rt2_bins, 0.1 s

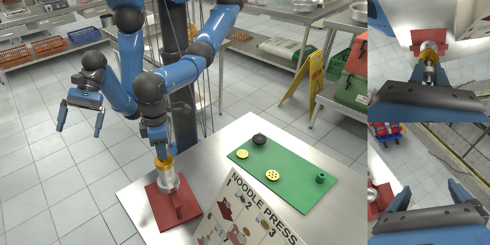R 482 -448 336, 68 -39 -62, -21 -91 35, 94. L 586 -222 265, 0 0 -100, 99 -10 0, 27. Base. Camera 1092 -248 780, -76 15 -63, 27 96 -9

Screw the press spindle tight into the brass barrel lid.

0 128 128 128 128 128 128 0 128 128 128 128 128 86 210 128 128 128
